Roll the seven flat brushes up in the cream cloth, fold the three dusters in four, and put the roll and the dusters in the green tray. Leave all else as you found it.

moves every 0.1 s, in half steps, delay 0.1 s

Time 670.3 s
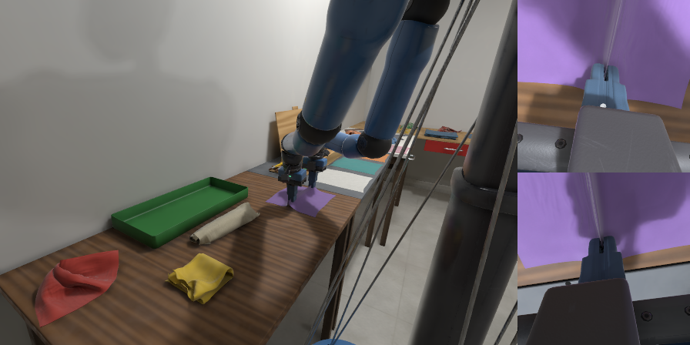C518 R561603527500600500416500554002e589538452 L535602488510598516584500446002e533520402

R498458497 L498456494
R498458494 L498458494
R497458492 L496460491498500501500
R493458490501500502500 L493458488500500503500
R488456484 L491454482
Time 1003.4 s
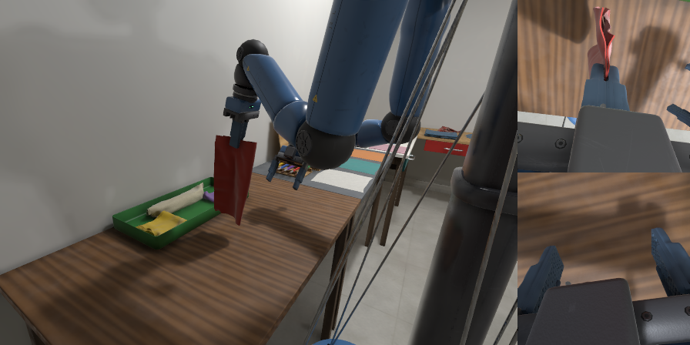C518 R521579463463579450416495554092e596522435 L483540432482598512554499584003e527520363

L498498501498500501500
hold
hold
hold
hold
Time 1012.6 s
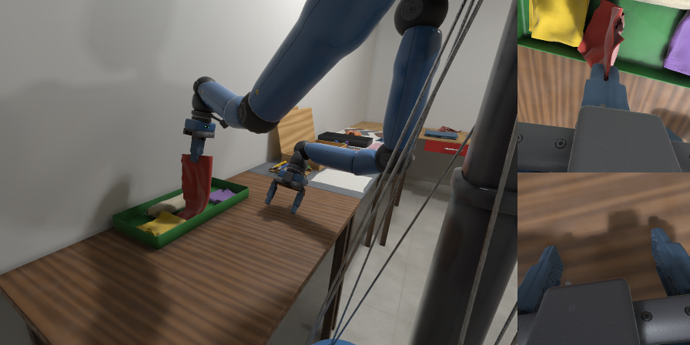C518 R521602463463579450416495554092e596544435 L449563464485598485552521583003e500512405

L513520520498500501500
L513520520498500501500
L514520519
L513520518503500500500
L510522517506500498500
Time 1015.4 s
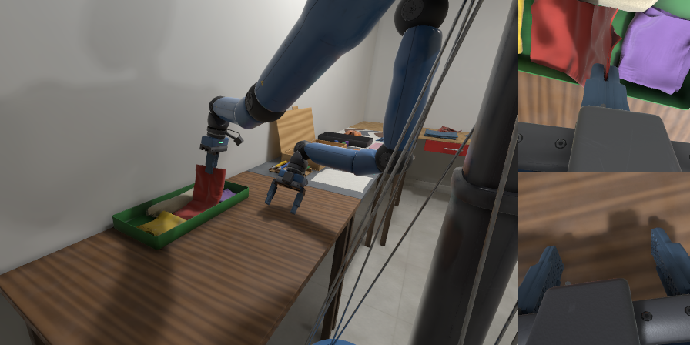C518 R521602463463579450416495554092e596544435 L457576480483598498549511586003e503507411

L499506508504498502500
L499508508504498502500
L500510507506496501500
L499512506506496501500
L498512501506500498500
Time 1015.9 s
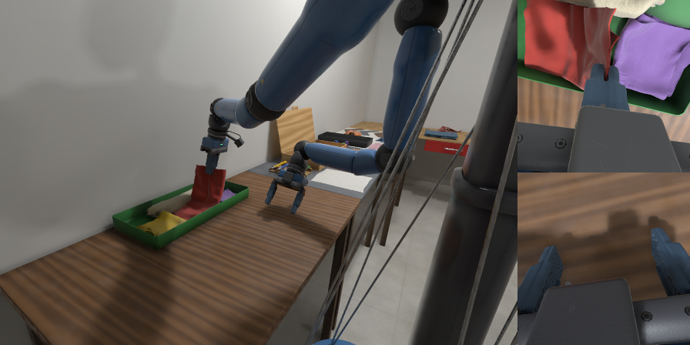C518 R521602463463579450416495554092e596544435 L457578482481598501547508588003e503507411

L500510500508502497500
L500510497508500497500
L498512494506500495500
L499508496506502495500
L500506497505502496500
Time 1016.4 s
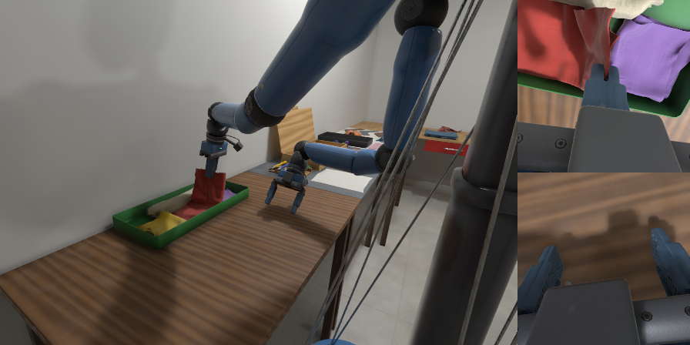C518 R521602463463579450416495554092e596544435 L456582482484599507547502588003e503510408

hold
L500500500502500499500
hold
hold
hold
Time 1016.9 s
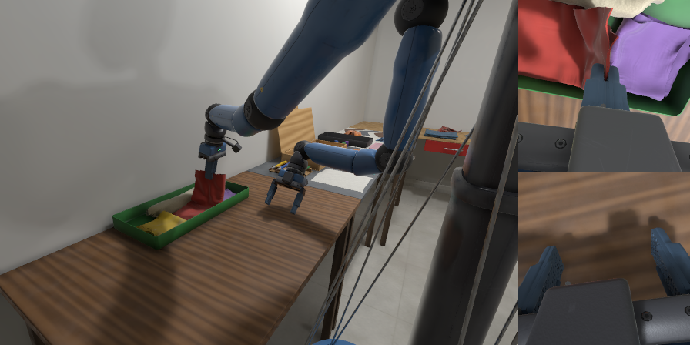C518 R521602463463579450416495554092e596544435 L456582481486599509548499588003e503512407

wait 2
L498500497503500498500
L496500491506502495500
L492500483508504491500
L490502477510504490500
L488502477510504490500
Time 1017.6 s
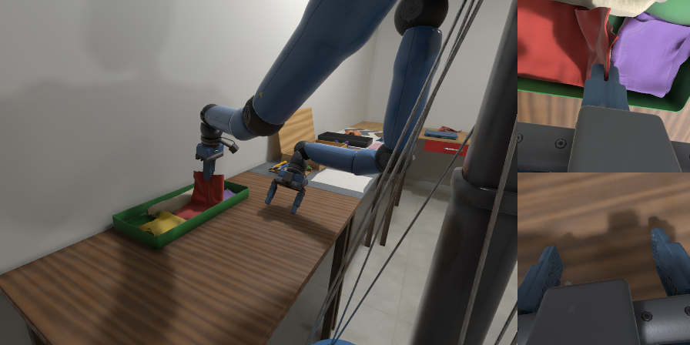C518 R521602463463579450416495554092e596544435 L455583478492598515550491586003e502516402

L489504476508504491500
L490504477510502490500
L489508478510502490500
L489510478511502492500
L489510476513502490500
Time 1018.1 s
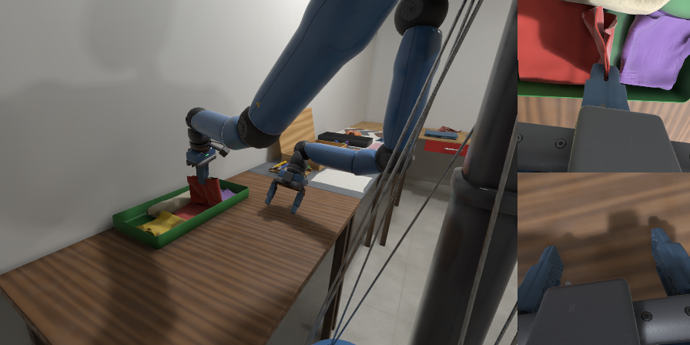C518 R521602463463579450416495554092e596544435 L452584472501597525551478583003e499521394

L488512474513502490500
L488514477513502490500
L490516477513502490500
L490516477514502492500
L489516478512504493500
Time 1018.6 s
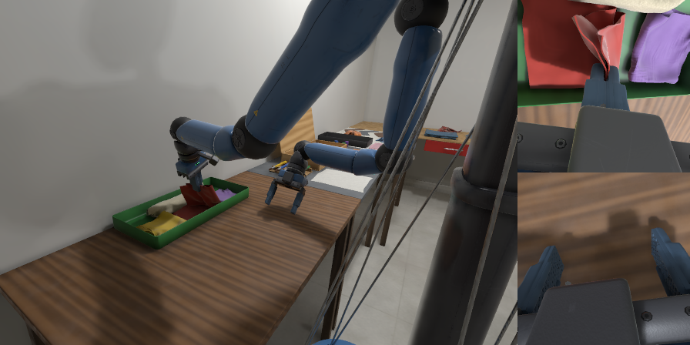C518 R521602463463579450416495554092e596544435 L448588465510593536550464579003e497524387

L492520479512504493500
L492522479512502493500
L493520480512502493500
L492520483512504493500
L492520483511502494500
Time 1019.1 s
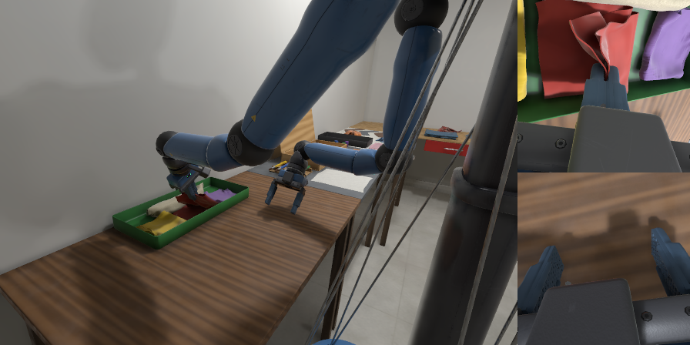C518 R521602463463579450416495554092e596544435 L446594460517587546549452572003e495526382

L494520485510500493500
L495520486508500494500
L496518488508502494500
L496518491509502496500
L497518492508500497500
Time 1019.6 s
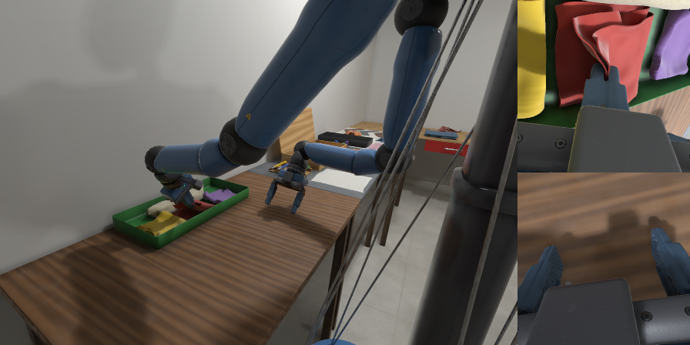C518 R521602463463579450416495554092e596544435 L444600457522581553547443567003e491524380

L500518493504500499500
L498516494504502499500
L499514496506502498500
L499510498
L500508497502500499500
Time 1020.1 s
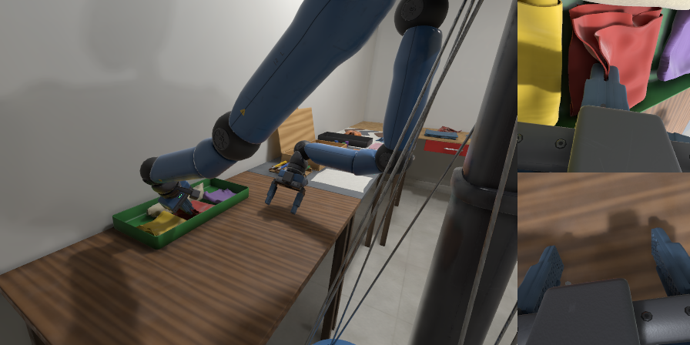C518 R521602463463579450416495554092e596544435 L444604455524579557547439564003e488522380

hold
L500500500503500500500
hold
hold
hold
L498500501
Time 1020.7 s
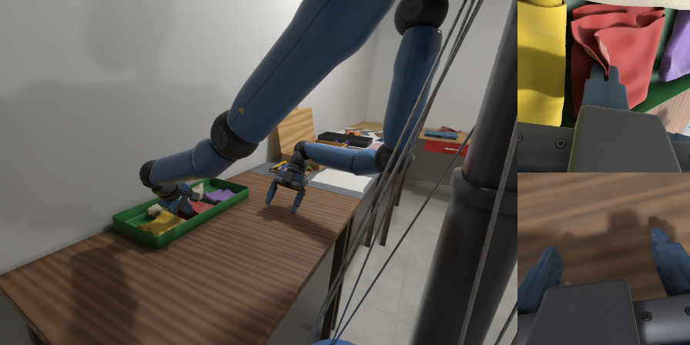C518 R521602463463579450416495554092e596544435 L444605455524578558547438563003e488522380

L495500504503502500500
L495500506504502502500
L495500504504502502510
L498498501501502502507
L500494500501500502515
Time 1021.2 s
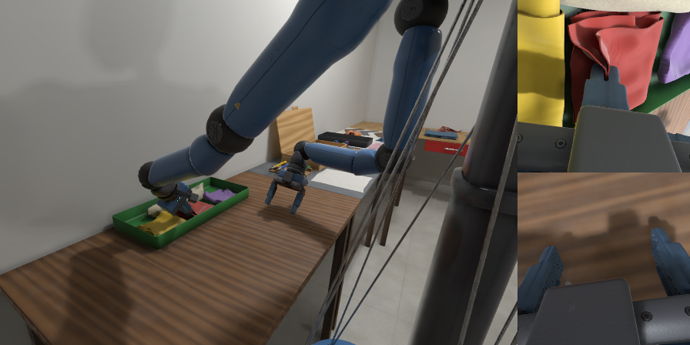C518 R521602463463579450416495554092e596544435 L443605456524577559548437561003e485519381

L502494499
L499494498500500500500
L498496497
L496496495
L497496492
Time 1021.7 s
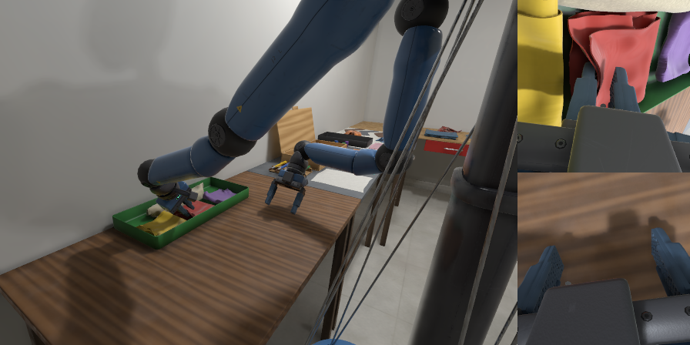C518 R521602463463579450416495554092e596544435 L443603456524577559549438561018e486521380

L494494489498500501500
L492494486497500502500
L491492484495498504500
L494490485494498502500
L492490486494500502500
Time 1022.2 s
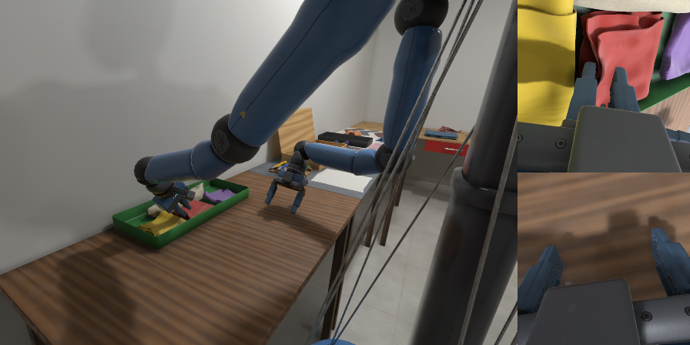C518 R521602463463579450416495554092e596544435 L440602452522579557549441564018e489524377

L490488487495500504500
L493486488494500505500
L498484487494500505500
L498480487495500506500
L499480488492500506500
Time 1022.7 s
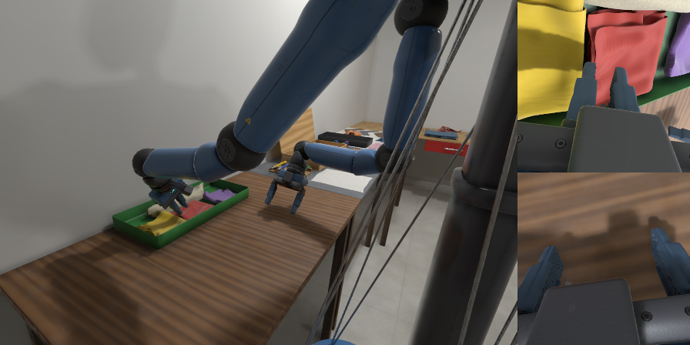C518 R520602463463579450416495554092e596544435 L439598449519583553551446567018e491526375

L500478490492500506504
L503480488492500506500
L505478486491498504508
L508474484489498506500
L514472482490498507511
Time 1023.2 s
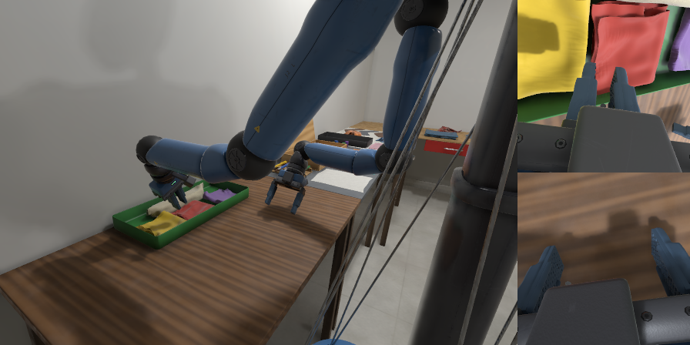C518 R521602463463579450416495554092e596544435 L439592445513588546554455571024e496530373

L517472480490498507500
L517472480489498506504
L518474481491498504500
L518476481492500506504
L517478482492500506500
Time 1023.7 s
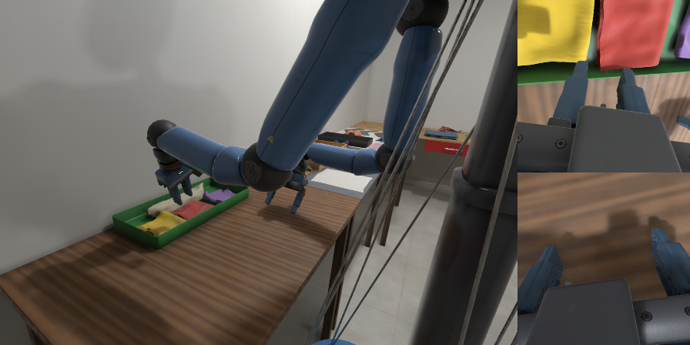C518 R521602463463579450416495554092e596544435 L444584439507592538555465576037e503534370

L514480485491498504503
L509486488492498503500
L505492494492500503500
hold
hold
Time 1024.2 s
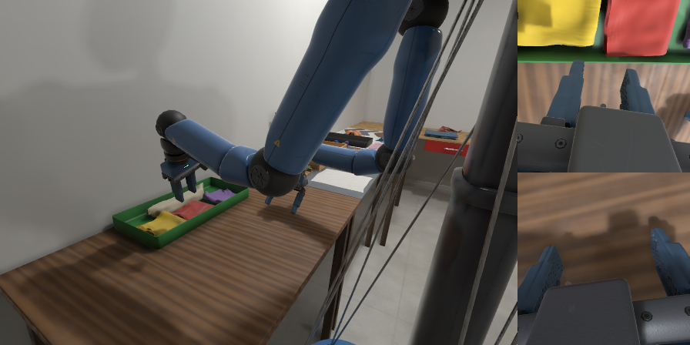C518 R521602463463579450416495554092e596544435 L447581436503595531556473579040e507536369

hold
R501496502500506497500 L502498493500500503505
R502492503501512492500 L505496486498498504510
R505486506502516489500 L507492480498498504500
R507482510503518488500 L510490473499500506514
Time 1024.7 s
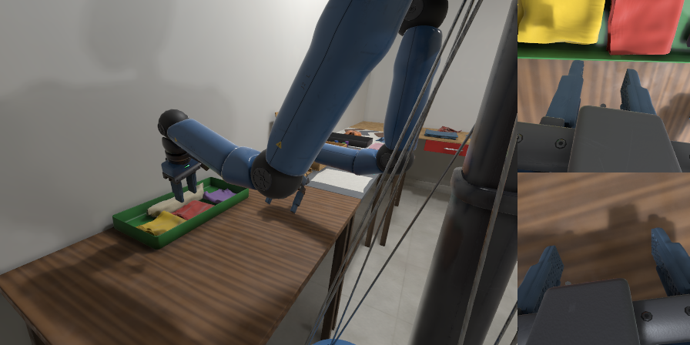C518 R521600464463581454420499560092e597544434 L447580434500595530555475579050e509537367

R506478511503520488500 L513488463498500507500
R506476511502522486500 L515488459496498508505
R508474511502522486500 L517488455496498508500
R508472511504522485500 L518488454496498505505
R506474511504522485500 L518488454496498505500
